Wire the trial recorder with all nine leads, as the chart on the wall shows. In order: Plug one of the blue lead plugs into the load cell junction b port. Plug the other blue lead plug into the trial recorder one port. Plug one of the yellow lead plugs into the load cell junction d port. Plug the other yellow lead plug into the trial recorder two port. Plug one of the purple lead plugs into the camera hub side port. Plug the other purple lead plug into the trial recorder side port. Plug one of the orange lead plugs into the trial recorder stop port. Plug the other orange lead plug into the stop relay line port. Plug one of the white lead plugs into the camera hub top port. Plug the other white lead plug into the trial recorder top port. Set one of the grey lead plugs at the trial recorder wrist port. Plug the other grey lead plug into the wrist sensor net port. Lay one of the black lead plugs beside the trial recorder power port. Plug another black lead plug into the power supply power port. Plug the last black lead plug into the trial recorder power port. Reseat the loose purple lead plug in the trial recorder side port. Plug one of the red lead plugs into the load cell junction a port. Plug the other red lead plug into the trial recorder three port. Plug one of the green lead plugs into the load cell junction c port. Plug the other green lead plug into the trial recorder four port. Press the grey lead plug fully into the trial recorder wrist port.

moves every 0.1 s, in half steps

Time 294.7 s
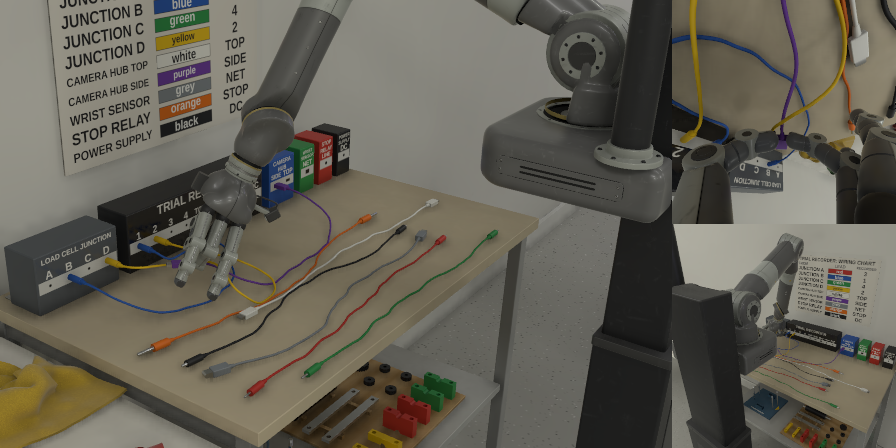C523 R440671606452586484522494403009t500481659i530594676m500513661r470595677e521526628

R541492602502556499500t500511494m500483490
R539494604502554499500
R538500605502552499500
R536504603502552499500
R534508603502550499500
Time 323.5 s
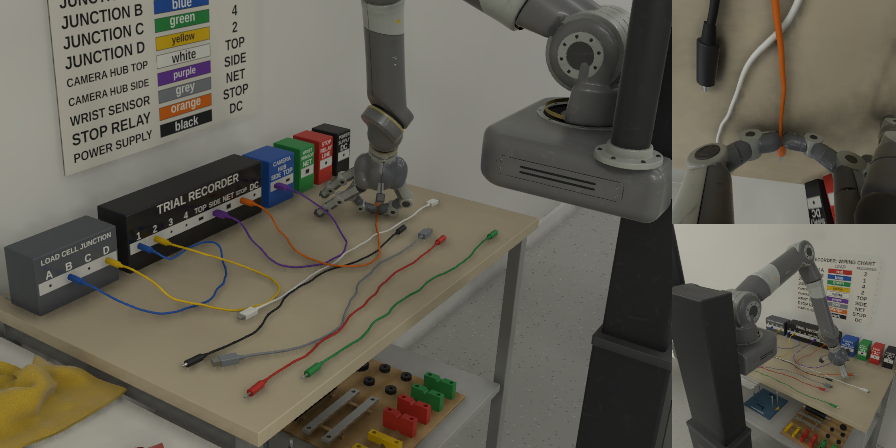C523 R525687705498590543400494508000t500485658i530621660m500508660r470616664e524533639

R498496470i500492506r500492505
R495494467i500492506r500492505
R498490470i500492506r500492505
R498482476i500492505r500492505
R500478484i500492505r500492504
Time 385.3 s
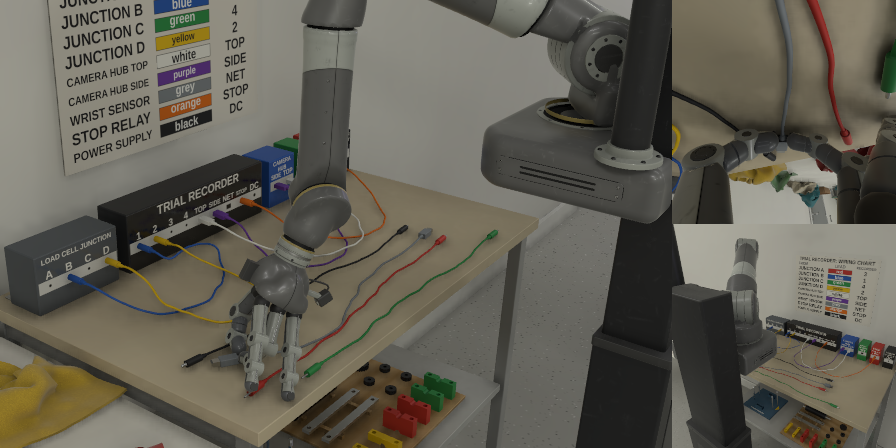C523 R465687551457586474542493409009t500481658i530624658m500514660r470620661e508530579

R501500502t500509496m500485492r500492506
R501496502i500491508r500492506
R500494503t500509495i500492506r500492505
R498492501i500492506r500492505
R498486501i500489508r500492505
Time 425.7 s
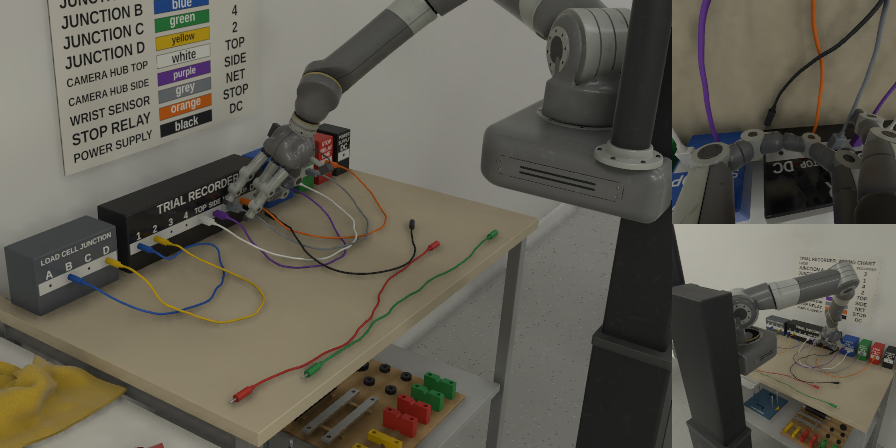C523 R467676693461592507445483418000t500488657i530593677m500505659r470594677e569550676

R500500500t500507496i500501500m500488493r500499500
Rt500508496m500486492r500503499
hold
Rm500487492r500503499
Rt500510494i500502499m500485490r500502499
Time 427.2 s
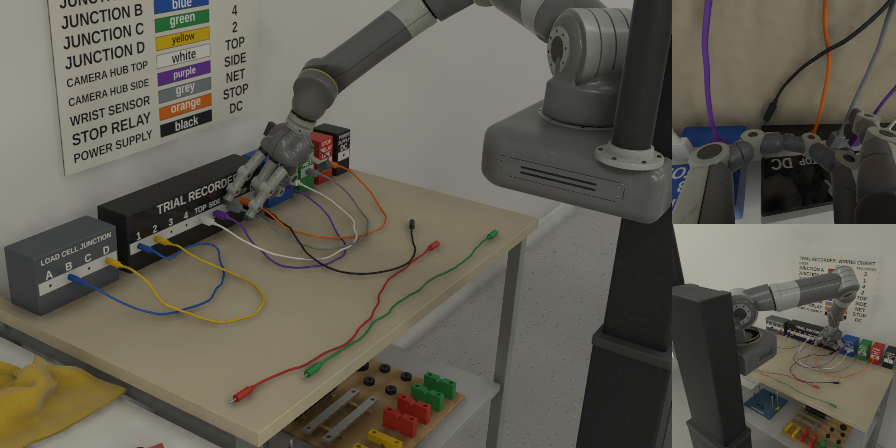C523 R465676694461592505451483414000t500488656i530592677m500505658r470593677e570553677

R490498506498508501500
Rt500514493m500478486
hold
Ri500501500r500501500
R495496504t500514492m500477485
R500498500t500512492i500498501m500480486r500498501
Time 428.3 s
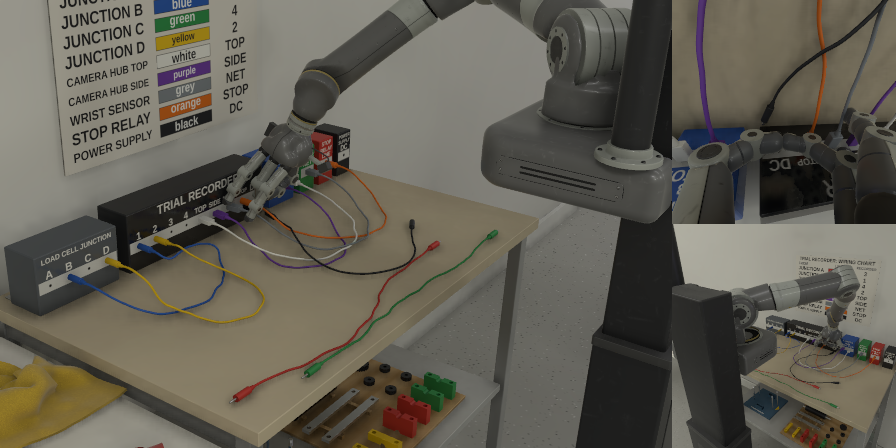C523 R465676693460591505450482415000t500488657i530586679m500506659r470590678e570552677

Rt500514491m500478484
hold
R498498501
Rm500478485
Rt500514492
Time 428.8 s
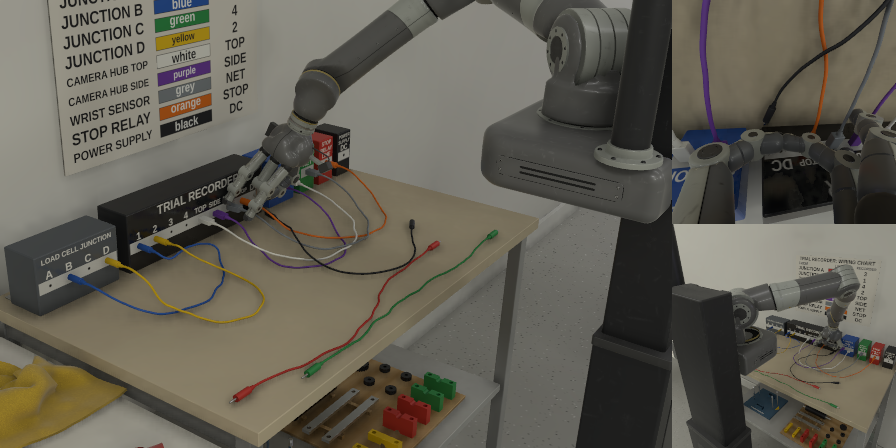C523 R465676693460592505449483416000t500488656i530594676m500505658r470593677e570552677

R498498501t500513492m500480485r500501499
R507494496502502499500t500507495i500507497m500487490r500506497
R516488488504504499500t500496499i500520489m500503498r500520489
R527490479510504499500t500488502i500522486m500516502r500523487e494452487
R533498471514504498500t500487502i500523484m500518502r500520487e488450484
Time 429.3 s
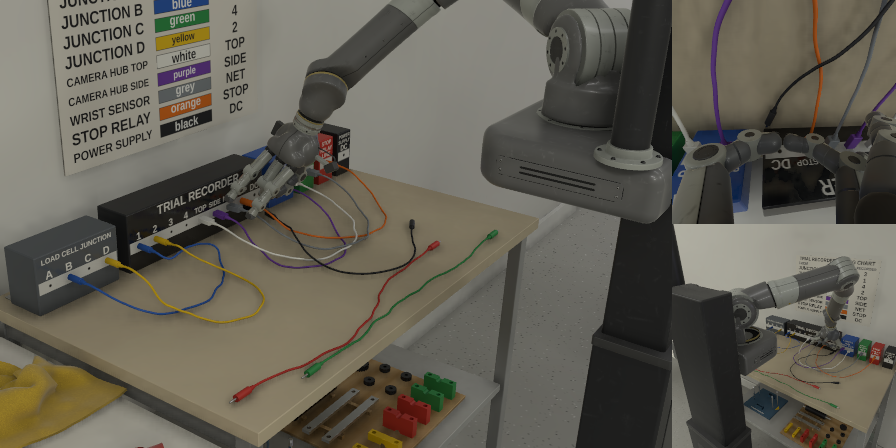C523 R470675690461591511447488416007t500483656i530613666m500513659r470613666e569546675

R532508470513504500500t500490502i500513490m500513503r500515489
R526522475510504499500t500496501i500508494m500505501
R517534483509504498500
R505540493m500499500
R499540498t500501500
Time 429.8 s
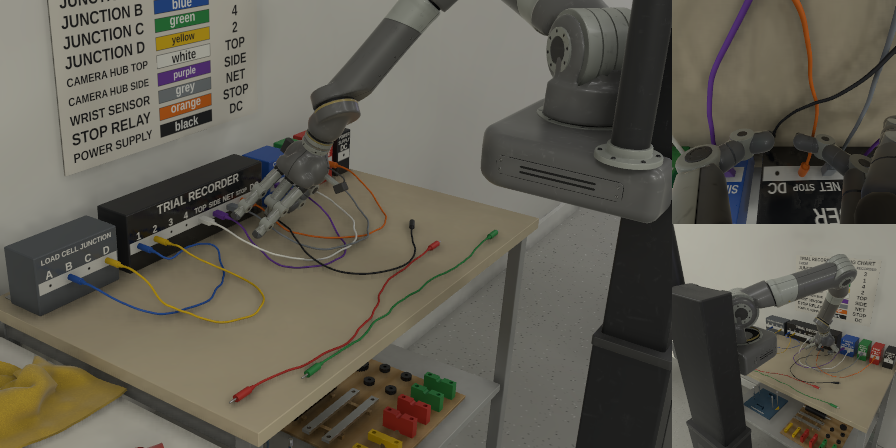C523 R474682686462591519445494417022t500476658i530624657m500521660r470624657e566544674

R500532503
R501522502t500501500m500499500
R502518499t500501500m500499500
R500516500m500498500
Rt500501500m500498500
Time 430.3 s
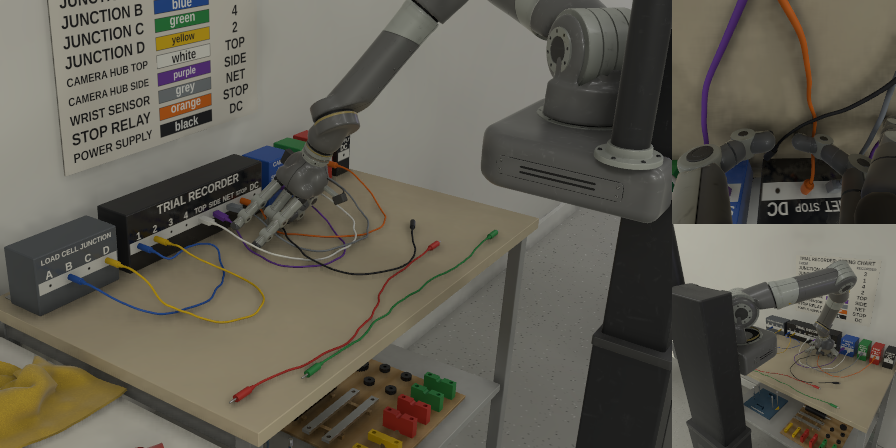C523 R474687686462590518445494417019t500477658i530624657m500519660r470626656e565550675

hold
Rt500502500m500497500
Rt500505500m500495500
hold
Rt500504500m500495500
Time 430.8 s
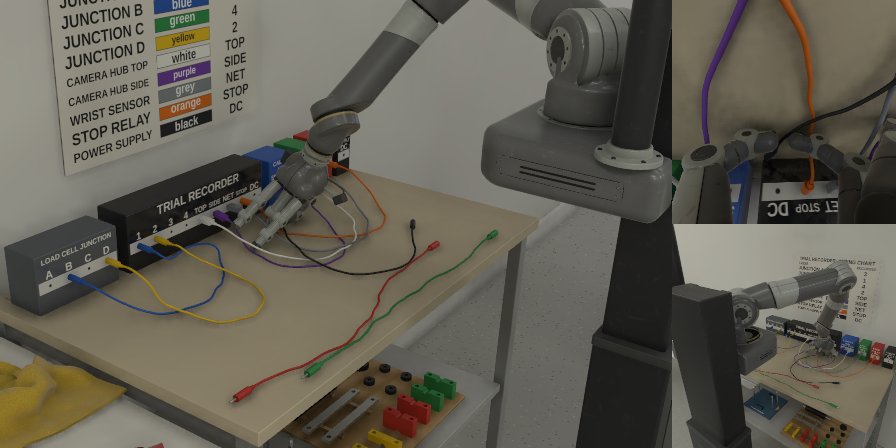C523 R474687686461590518445494417010t500481658i530624657m500515660r470626656e565550675

Rt500504500m500495500
Rm500495500
Rt500504500m500495500
Rt500504500m500495500
Rt500504500m500495500
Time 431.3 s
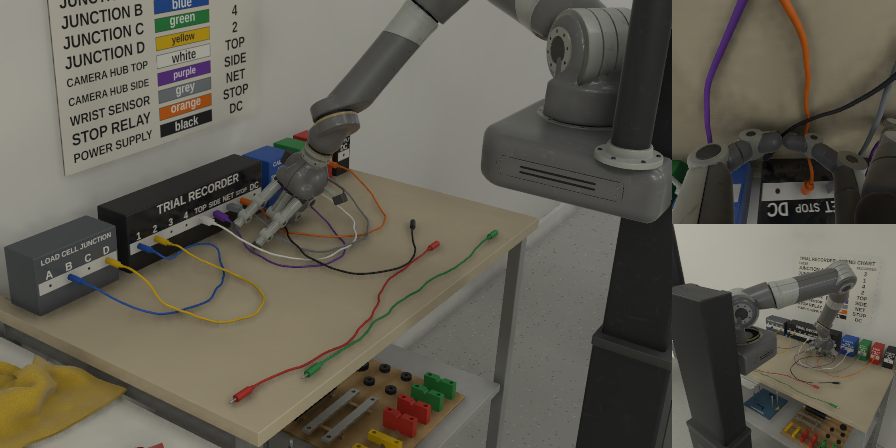C523 R474687686461590518445494417000t500486658i530624657m500508660r470626656e565550675

Rt500504500m500495500
Rt500505500m500495500
hold
Rt500501499m500498499
R500504500t500504497i500498501m500493496r500497503
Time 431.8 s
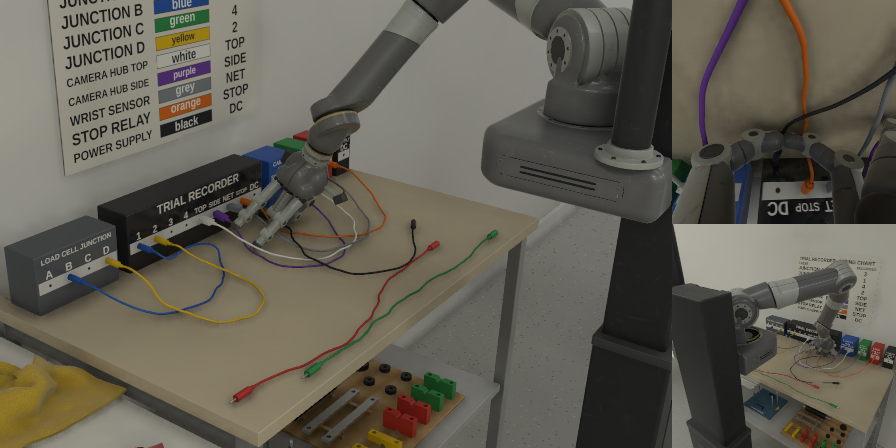C523 R474687686462590519445494417000t500488659i530624657m500506662r470626656e565549675

Rt500507495i500495504m500488492r500493506
Rt500510493i500493506m500484489r500492507
Ri500492506r500492507
R501502502i500492506m500484490r500492506
Rt500510494i500492506r500492506
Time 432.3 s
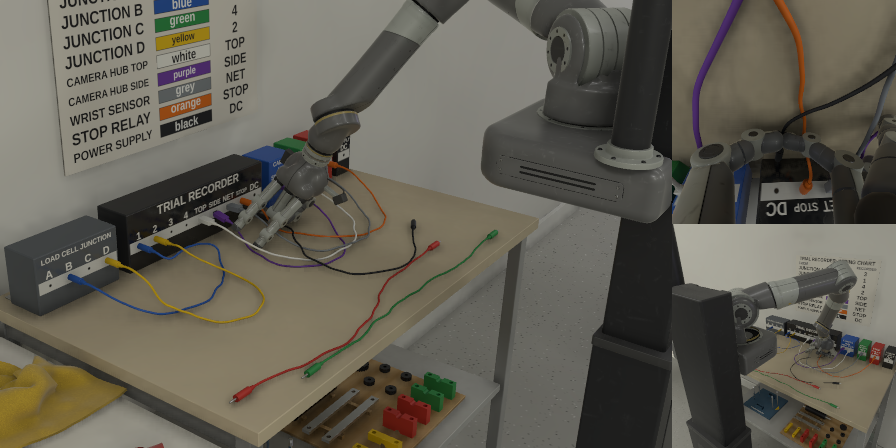C523 R474687686461590518445493417000t500488659i530620661m500506661r470619662e565550675

Ri500492506r500492506
Rr500492506
Ri500492506r500492506
Rr500492506
R505498503i500492506r500492505
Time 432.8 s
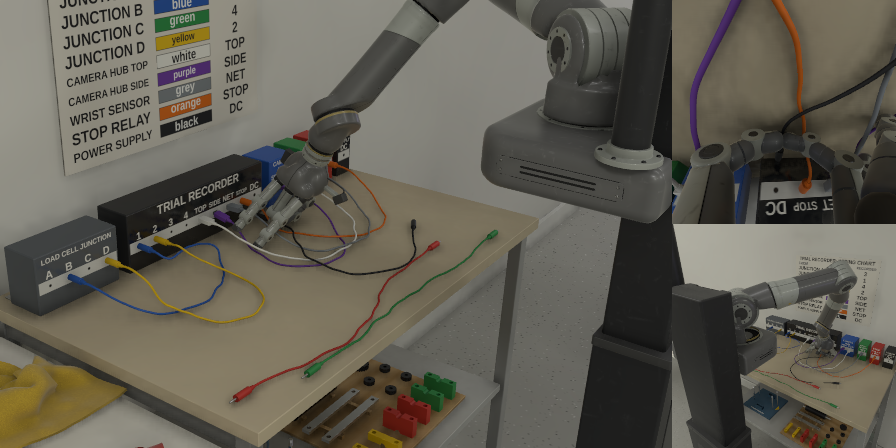C523 R474687685461590517445492417000t500488659i530617663m500506661r470614666e565549675

R510492499r500492505
R520492493i500492505r500492505
R532494488i500492505r500492505
R538496483i500492505r500492505
R541500480i500492505r500492505
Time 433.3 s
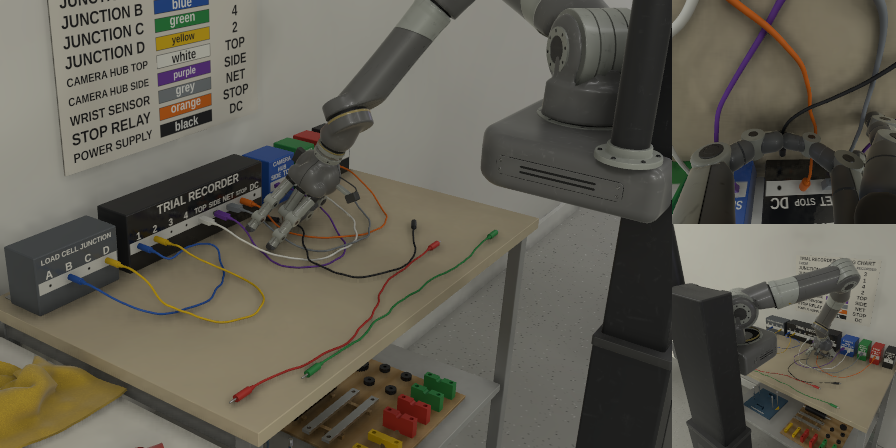C523 R481685682462590518445493417000t500488659i530608669m500506661r470605672e570547676

R540502479i500492505r500493504
R540502479i500492505
R534506481i500492505
R525512486i500494503
R515514493t500507495i500497502m500488492r500503498
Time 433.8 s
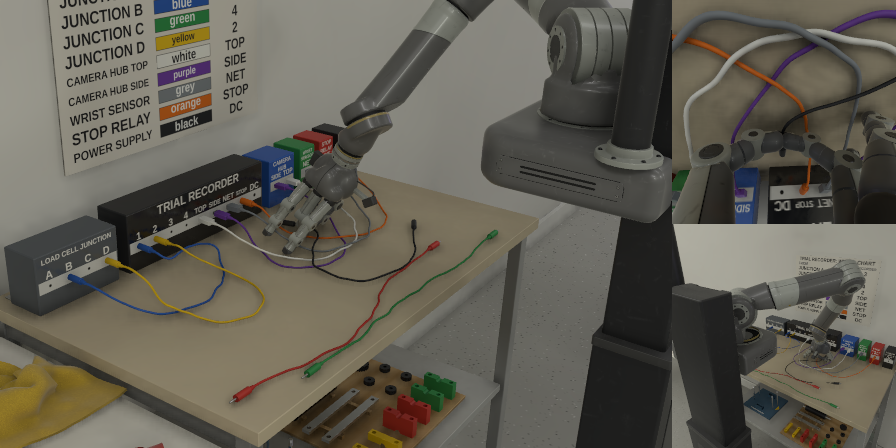C523 R489685678461590518444492418000t500488659i530607670m500506661r470599675e578547678

Rt500499497i500505497m500500496r500513492
Rt500491500i500511492m500512498r500520486
Rt500489500i500511492m500515500r500520486
Ri500509493r500514489
Rt500495500i500511491r500508494
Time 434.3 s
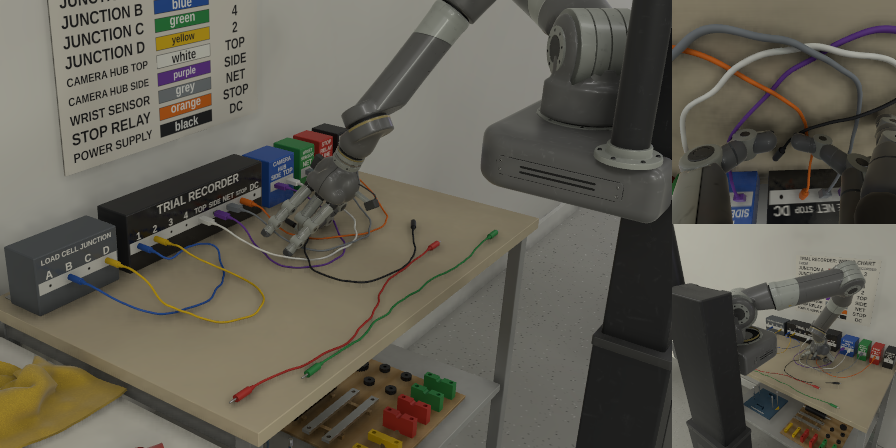C523 R490687678462591518445493417018t500478658i530620661m500520660r470622659e579548678

Ri500510492m500502500
Ri500506495
Ri500499500
Ri500498502
hold
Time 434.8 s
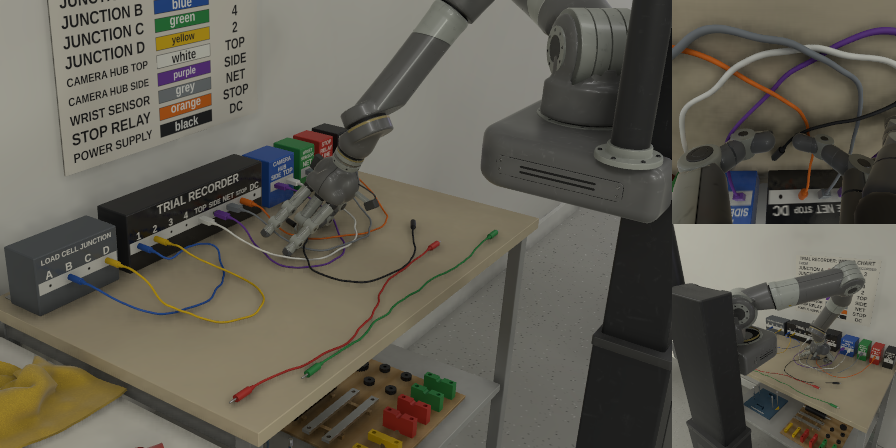C523 R490687678462591519445494417020t500477658i530625656m500520660r470625657e578548678

hold
hold
hold
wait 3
R497498500500504500500
R493496504500512500500
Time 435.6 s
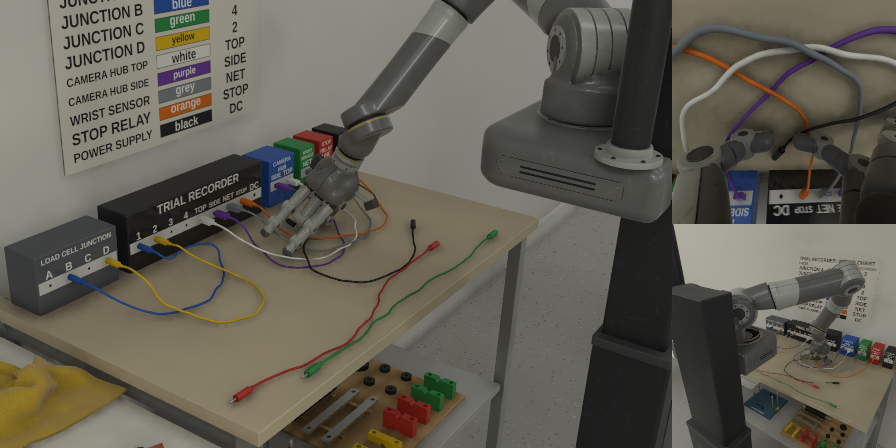C523 R490687678462591519445494417020t500477658i530625657m500520660r470625657e578548678

R485494507500520500500
R478496511500528500500
R475498511500532500500
R477500510500532500500
R481504509502526499500
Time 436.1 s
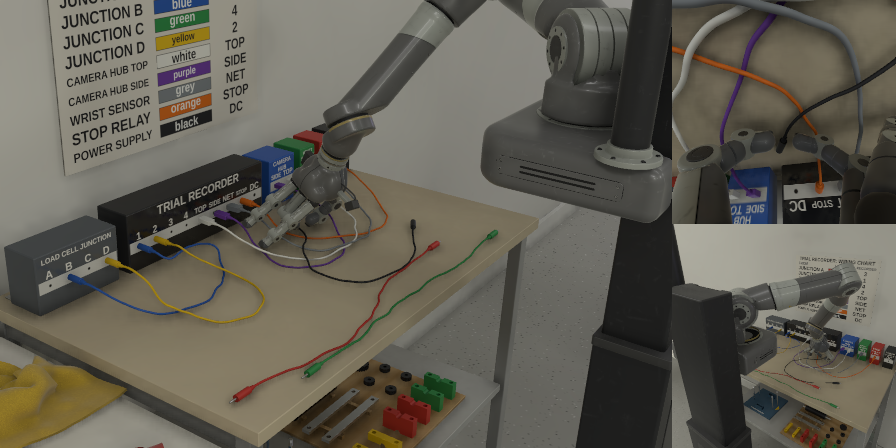C523 R484686681468591528425494434020t500477658i530625657m500521660r470625657e572551677

R488506505502516499500
R494510505
R498510504
R498508501500502500500
hold
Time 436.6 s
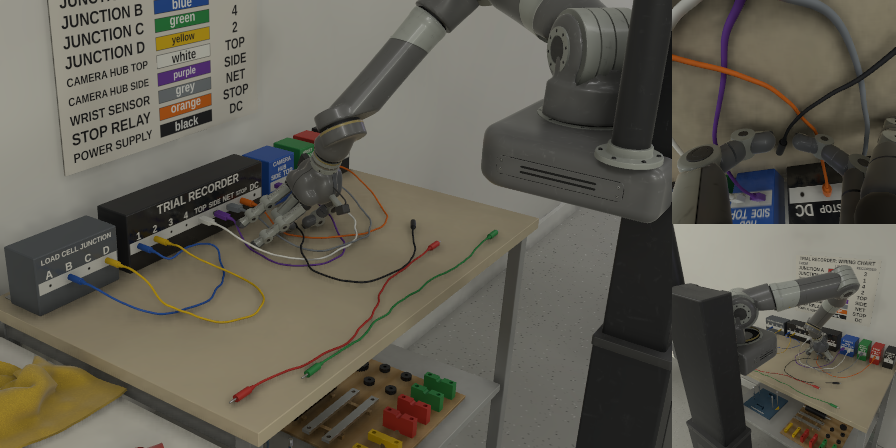C523 R483687682470590531421495439020t500477657i530625657m500521660r470625656e569553677

Ri500502498
hold
Ri500499500r500499500
hold
Rt500500501i500501499
Ri500504497r500499501
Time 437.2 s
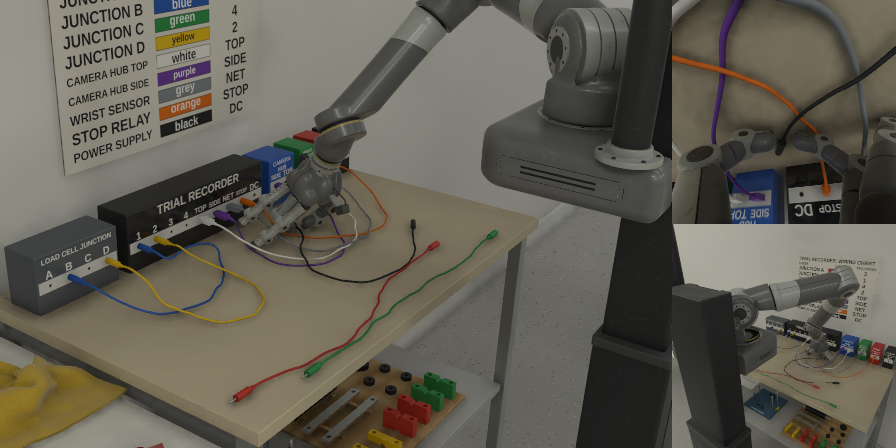C523 R483687681470590530421494439020t500477657i530624658m500521660r470625656e569553677

Ri500504496
Ri500501499
Ri500499501
R498502501500504500500t500499501
R497500503500508500500e497504500
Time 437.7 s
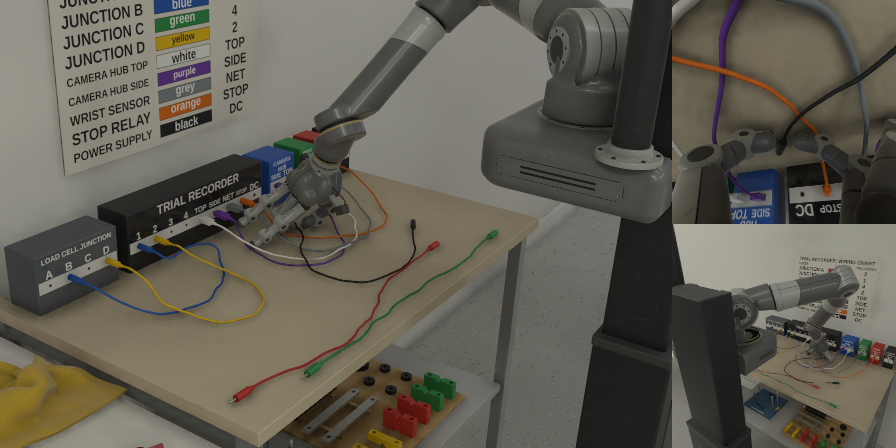C523 R483687681471590531420494440019t500478658i530625657m500521660r470625657e569553677

R496500501500514500500e494508500
R494500502500520500500t500499501
R493502504499518498500
R494504505499512498500t500499501
R494504508500510500500
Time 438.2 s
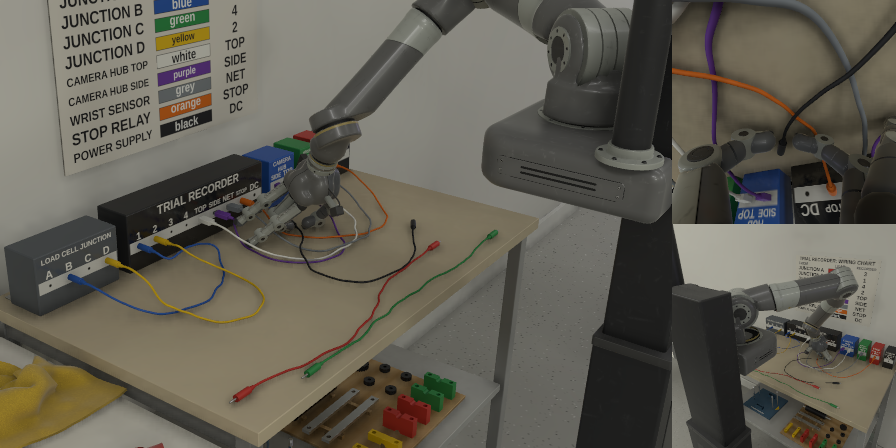C523 R483687681473590534415495447020t500478658i530625657m500521660r470624657e568554677

Rr500501500
hold
hold
hold
Rt500498501
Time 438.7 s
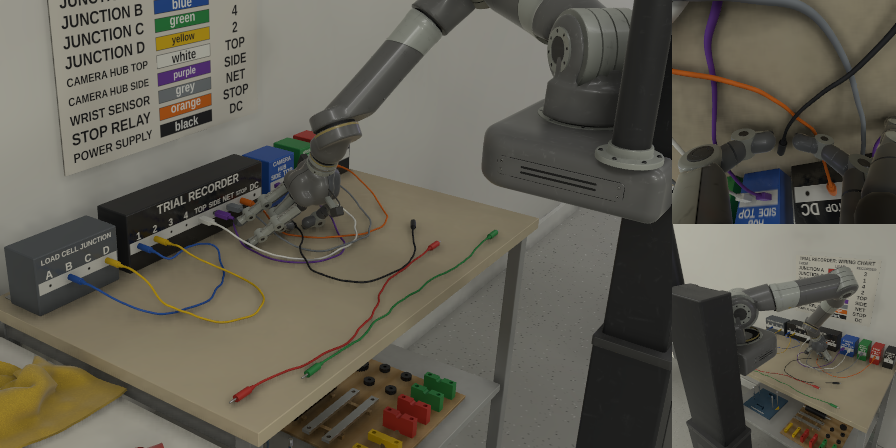C523 R483687681473590534415495447020t500478658i530625657m500521660r470624657e567555677

hold
Rr500501499
R495504507t500498502
Ri500499501
hold
R494504508i500499500
R492502509499510498500i500500499
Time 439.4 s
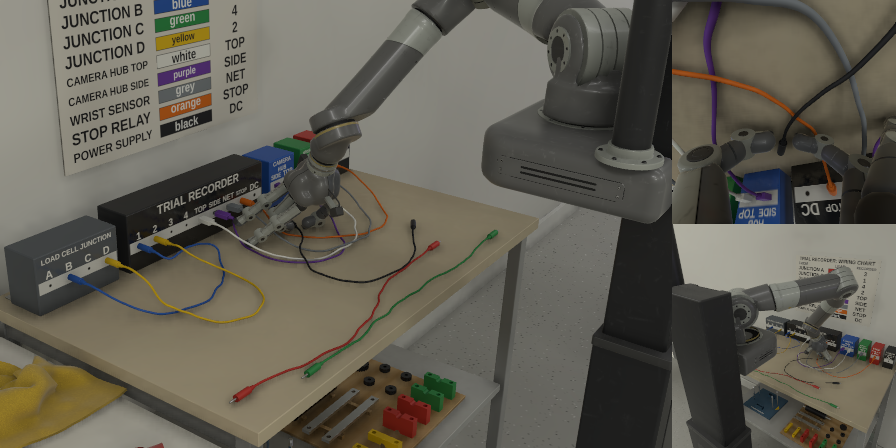C523 R483687681473590534415495448020t500477658i530625657m500521660r470624657e567555677

R489500509499512498500i500499500
R489502512499514498500r500501499
R488504513499514498500i500499501
R488506513i500499501
hold
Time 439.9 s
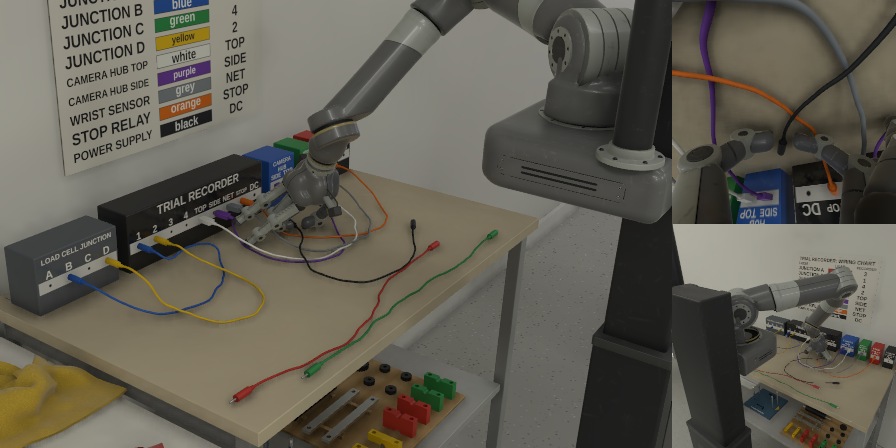C523 R482687681474590534414495449020t500477658i530625656m500521660r470625657e567555676

hold
hold
R489504512499514498500t500499502
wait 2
R486504515
R484504519t500503501i500500501m500496500
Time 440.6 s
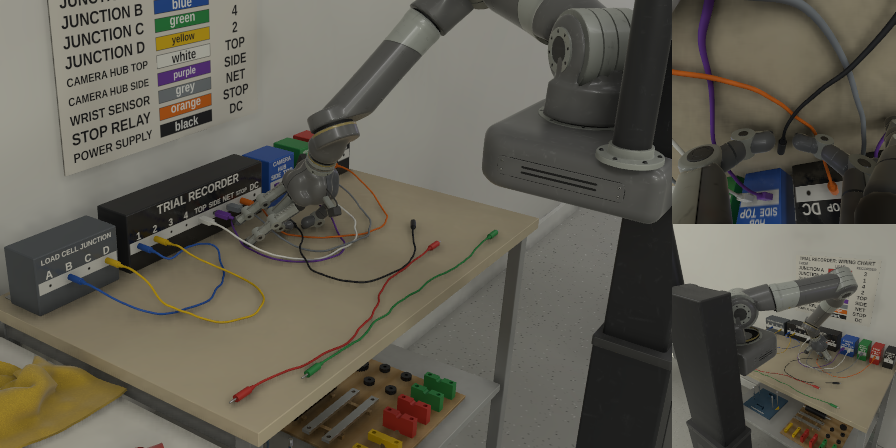C523 R482687682474590534414495449020t500477658i530625656m500520660r470625657e566555676

Rt500504500m500495500
Rt500504500m500495500r500501500
Rt500503500m500495500
Rt500503500m500495500
Rt500503500m500495500
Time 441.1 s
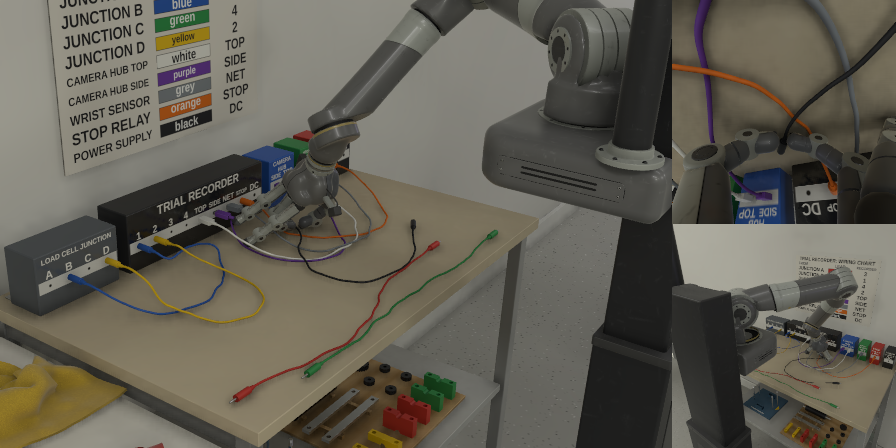C523 R482688682473590534415494448007t500482657i530625657m500513660r470625657e567555676

Rt500503501m500495500
Rt500504501m500495500
Rm500495500
Rt500501500m500498500
Rt500501499i500499501m500496498r500499500
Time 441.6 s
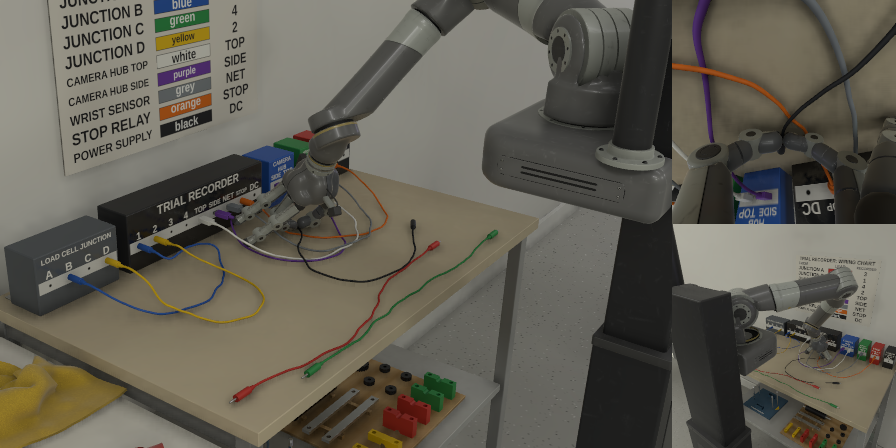C523 R482687682473590534415494448000t500486658i530625657m500509661r470624657e567555676

Rt500503498i500496504m500493496r500496503
Rt500504498i500491507m500492496r500492507
R491500513i500491508r500490508
R493498517499516496500r500490508
R492494518i500492506m500492495r500490508
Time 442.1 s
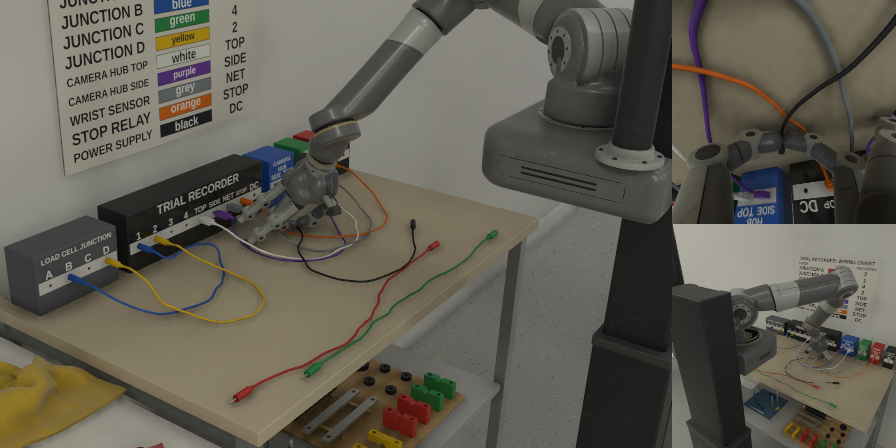C523 R481687681472590534415493448000t500485658i530619662m500508661r470618663e568555677

R492490518i500492506r500492506
R492484515i500492506r500493505
R493478514i500492505
R495474515i500492505e497488497
R495474515t500505497i500493504e502490499
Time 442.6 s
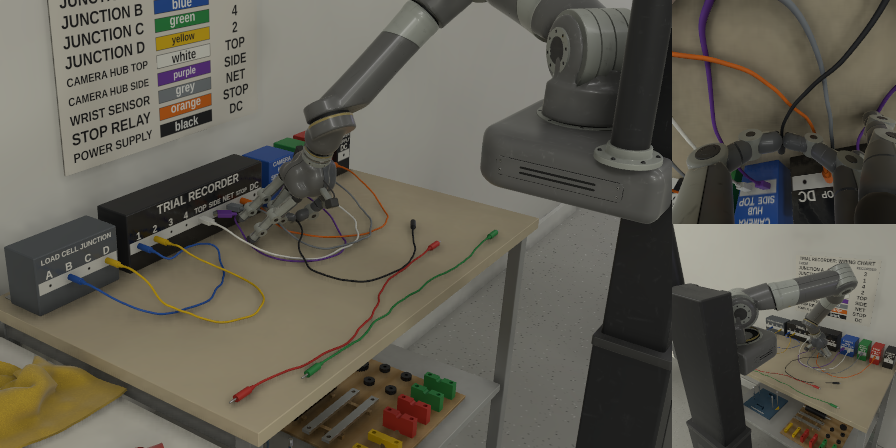C523 R481683682476591535414496449000t500485658i530607670m500508661r470607671e567551676

R496480517i500492504e502490499
R496484517
Ri500494503
Ri500494503
hold
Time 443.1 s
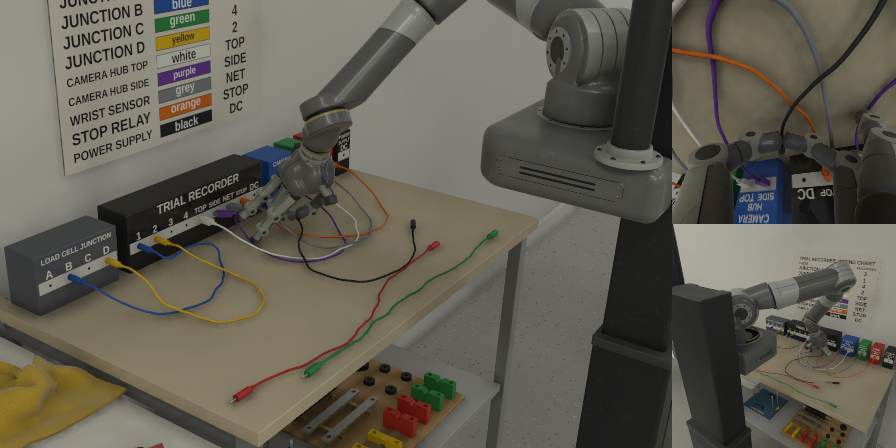C523 R481682681478591535414499449000t500485658i530598675m500508661r470605672e565550675

hold
hold
hold
hold
hold
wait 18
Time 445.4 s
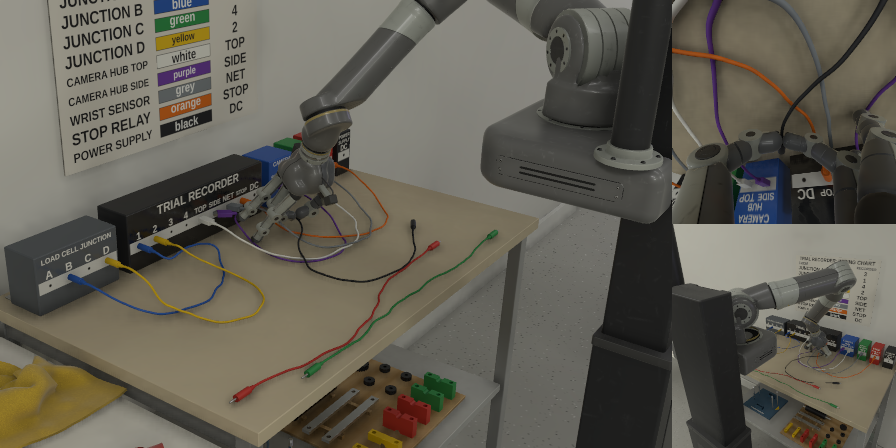C523 R481682681478591535414498449000t500485658i530597675m500508661r470605672e565550675

hold
hold
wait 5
R506482510
R520470501497510508500t500507496i500499500m500489493r500504497
R541454486495500512500t500509495m500485491r500503498
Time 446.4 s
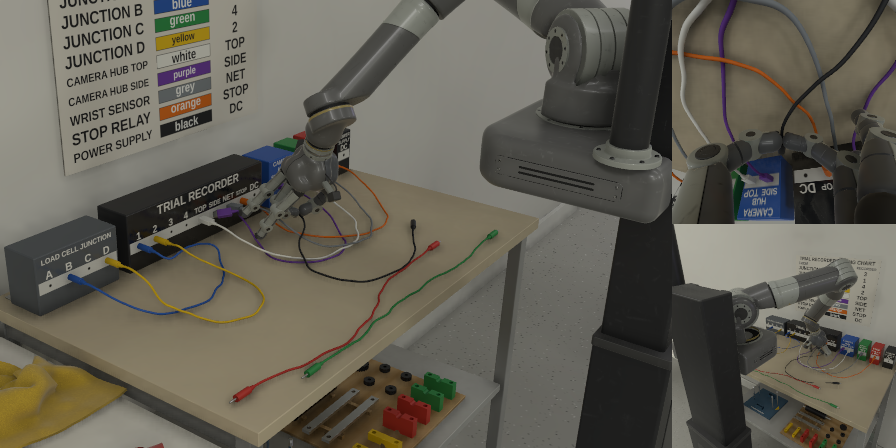C523 R484678681477591535414497449000t500485658i530596676m500508661r470607671e567547675

R556444473492486515500i500499500r500501499
R543456476489468518500m500485490
R511476498486458517500t500510494
R472500529488462513500r500503498
R441514551492472509500e479512500
